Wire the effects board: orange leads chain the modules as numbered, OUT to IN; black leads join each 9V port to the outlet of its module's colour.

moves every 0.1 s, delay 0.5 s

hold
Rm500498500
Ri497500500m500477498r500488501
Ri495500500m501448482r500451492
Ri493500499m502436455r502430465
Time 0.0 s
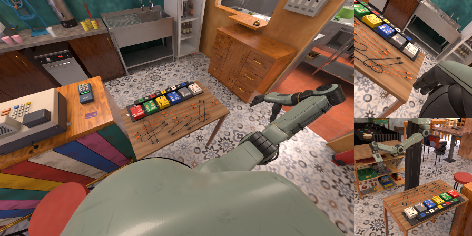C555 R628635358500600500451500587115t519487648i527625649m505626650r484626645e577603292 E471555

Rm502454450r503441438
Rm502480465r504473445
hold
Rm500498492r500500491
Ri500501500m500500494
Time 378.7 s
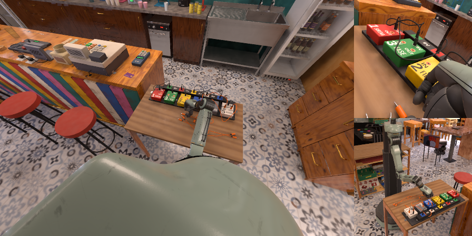C557 R519683385474596495479500598012t522535628i523578630m508552590r486548580e522655281 E538557

hold
hold
hold
hold
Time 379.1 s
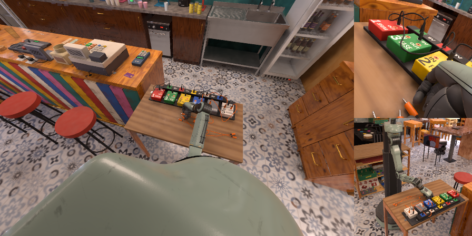C557 R517690385472596495480500598012t522535628i523578630m508552590r486548580e521655279 E538557

hold
Rt500503500i501497500
Rt500505500i501495500
hold
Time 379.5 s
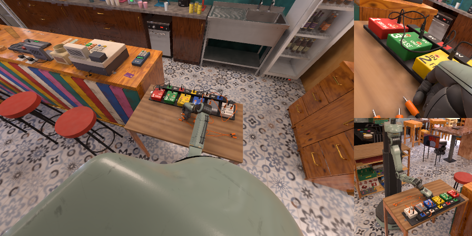C557 R517691386472596495480500598012t522535628i523578630m508552590r486548580e521656279 E538557

Ri500495500
Ri500495500
Rt500497500i500499500
Rt500500499i500499499m500500499r500500498
Rt501503498i501497497m500500496r500500496
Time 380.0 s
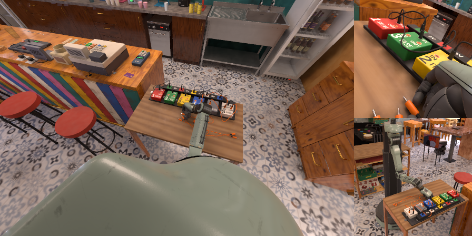C557 R517691385472596495480500598008t522537628i524576630m508552590r486548580e521656279 E538557

Rt500508497i501493497
Rm500500496r500500496
Rt500505499m500500496r500500497
Ri501495499m500500496r500500497
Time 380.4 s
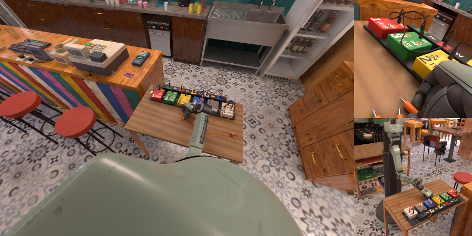C557 R517691385472596495480500598004t522539629i524571631m508552590r486548580e521656279 E538557

Rt501505498m500500496r500501497
Ri501494498m500500496r500501497
Rt501506498i501493497m500500496r500501497
R500499500m500500497r500501497
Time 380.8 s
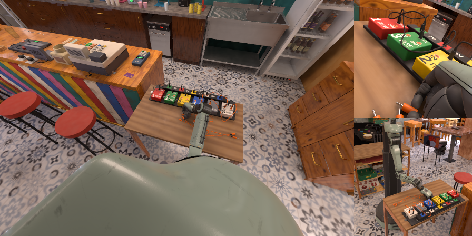C557 R517691385472596495480500598000t522542627i525568629m508552585r487549576e521656279 E538557

R500495500t501505499i501494498m500501497r500501497
R500487500500500498500t501503499i501497498
R501479501501500496500i500498498m500501500r500501499
R501475504502499490500i500497498r500501500
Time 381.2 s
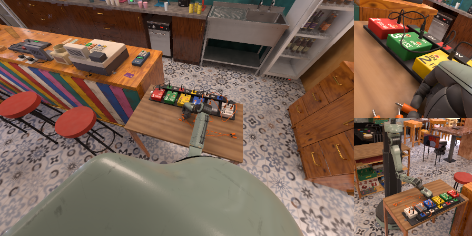C557 R517691386472596495480499598000t522542627i525567630m508552580r486549572e521656279 E538557

R502475506503499482500t500504499
R503477508504499476500i501495498
R505480511504499472500t500505498m500500499
R505482512505498470500t501506498i501494497r500500499
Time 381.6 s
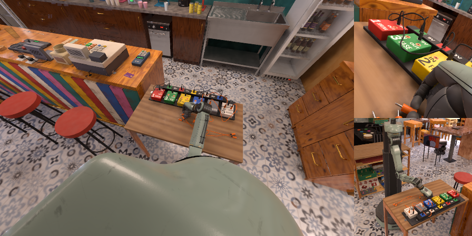C557 R517688385473596495480500598000t522542628i525567631m508553576r486551568e521655279 E538557

R505484512505497469500t501506497i501493496
R507485512506497469500
R508486513507496470500t501507497i501492496
R510486514507494470500
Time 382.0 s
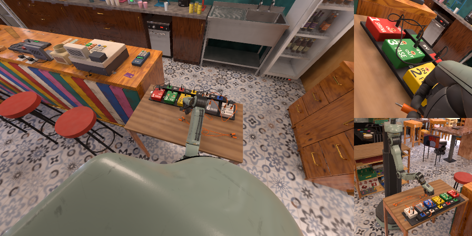C557 R519678388497600500479500598000t522542628i525567630m508554577r486551568e518655282 E538557

R512486515507493470500
R514486517509491472500
R516486519510487474500
R520487521509483478500
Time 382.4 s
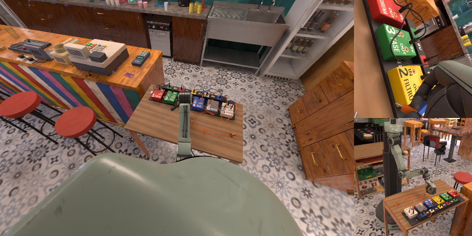C557 R524670394541591508476502597000t522542628i525567631m508554576r486551567e511654284 E538557

R524491522508481483500
R522494519507482488500
R517498514505485493500
R510501508503490497500
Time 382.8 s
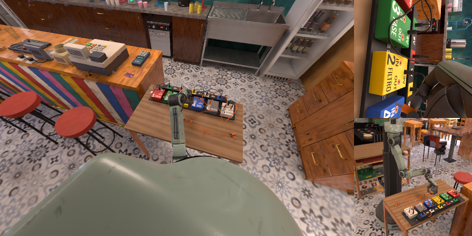C557 R530662401574563524467503594000t522542628i525567631m508554576r486551567e508655281 E538557

R505501503i501493496
Rt501504499i501495498
Rt501503499i501496498m500500501r500500501
Rm500500502
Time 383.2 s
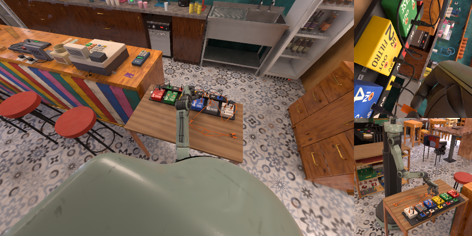C557 R539656412578537550445504583000t522542628i525567631m508554576r486551567e512656278 E538557

Rr500499502
hold
hold
hold
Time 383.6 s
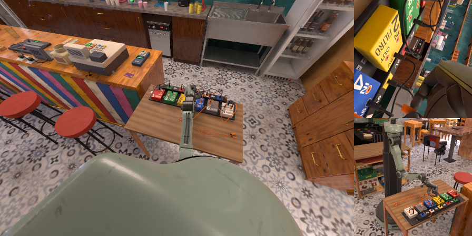C557 R542656415574534558438503578000t522542629i525567631m508554576r486551567e514657277 E538557

hold
R500506500
R499512499501500500500
R499518499
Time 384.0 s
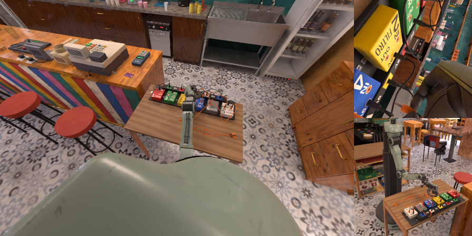C557 R542656414574534558438503578000t523542629i525567631m508554578r486551569e514657277 E538557

R499522500
R500521500
R500518500500500501500
R500513499
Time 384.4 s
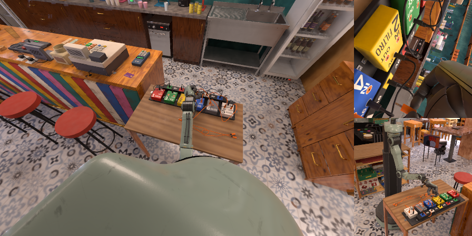C557 R542657415574534558438503578000t523542629i525567631m508554578r486550569e514657277 E538557

R499509499
R499505499
R499503499
R499502500
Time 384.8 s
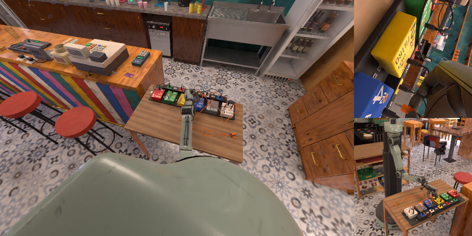C557 R541666414574533558438502578000t523542629i525567631m508554578r486550569e513658274 E538557

Ri501496497m500500501
Rt501504499i501495497m500499500
Rt501505498i501494496m500500499r500501499
Rt501506498
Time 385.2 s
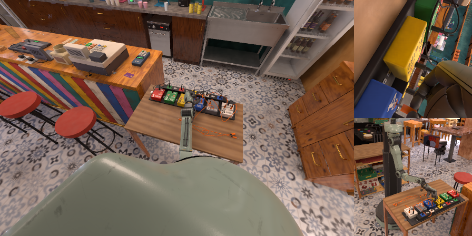C557 R541670414574534558438502579000t523542629i525567631m508554578r486550569e513658274 E538557

Rt501507497i501493496m500501498r500501498
Ri501492496
Rt502510496i502490494
Rt503518491i504483489m500499502r500499501
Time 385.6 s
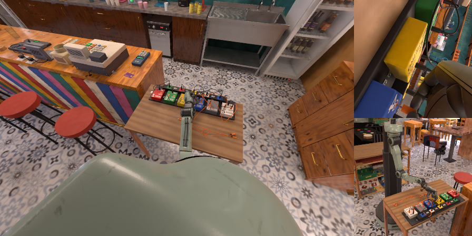C556 R541671414574534558438502578000t522542629i525567631m508553578r486550569e513658274 E538557

Rt504525485i505477483m500500501
Rr500500501
R500501500t504526485i505476483m500500499r500501500
R500502500i505476482m500500499r500501499
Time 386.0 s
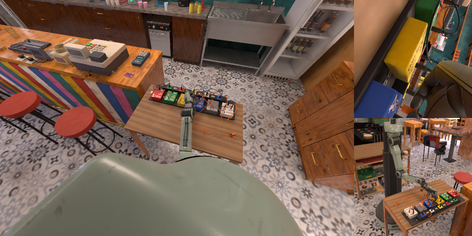C556 R541671414574534558438502578000t522542629i525567631m508554576r486552568e513658274 E538557

R500504499
R500507499
R499510499
R500513499
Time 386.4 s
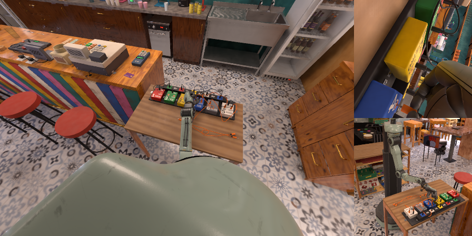C556 R541671414574534558438502578000t522543629i525567631m508554577r486551568e513658274 E538557

R500514499
R500515499
R500515499
hold
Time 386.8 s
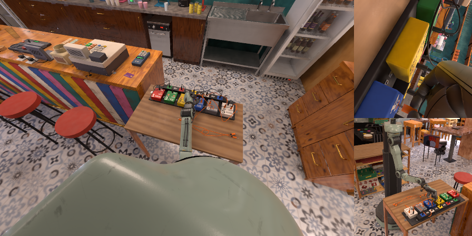C556 R541672414574534558438502578000t522544629i525567632m508554576r486552568e513658274 E538557

hold
hold
R501507500t505519489i504480487
R501505500t502507497i501493496
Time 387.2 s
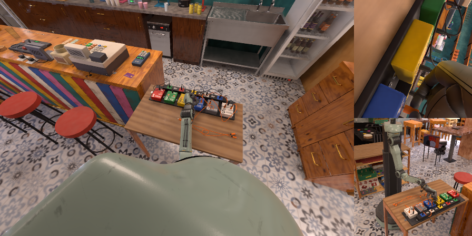C556 R541673415574533558438501578000t519544628i525568632m508554576r486552568e513658274 E538557

R500503500t500499500i501500500
R500501500i500501500
R501500500t500499500i500501500
Rt500499500i499501500
Rt500497500i499503500
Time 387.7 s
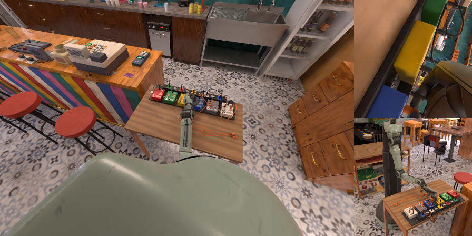C556 R541674414574534558438501578000t519544628i525568632m508554576r486552568e513658273 E538557

Rt502492501i499509499m500499504r500499503
Rt503489500i499512498m500499508r500499506
Rt503493500i499508499m500498509r500499506
Rt502498500i500503500m500500507r500499507
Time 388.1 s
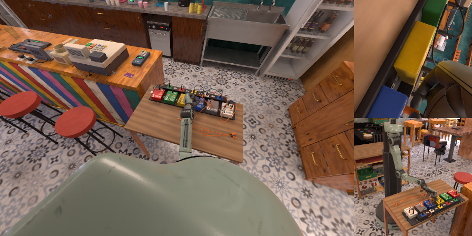C557 R541674414574534558438502578000t518543628i525569632m508554576r486552568e513658272 E538557

Ri500499500m500500505r500499505
Ri500498500m500501504r500498505
R500499500501500501500t500504500i500496500
R501497501502500502500t501506498i501494498m499500500r500499501
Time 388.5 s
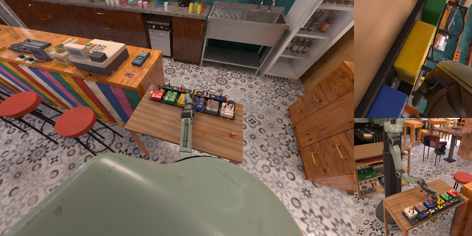C557 R541674414574534558438502578010t520536629i523577631m508553580r487551570e513658273 E538557

R501496501502500503500t501500500i500499500m500500501r500500501
R501496501502500503500t501500500i500499500
R501497501t501506497i502492497m500500498r500500498
Rt499499500i500499500m499500500r501500500
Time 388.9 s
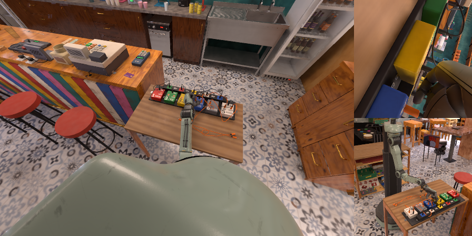C557 R541674414574534558438502578013t522533629i523579631m508552588r487549578e513658273 E538557

Rt500501500i500499500m499500500r500500501
Rt499497502i499505502m500500501r500500501
Ri500499501
Rt500503501i500496501
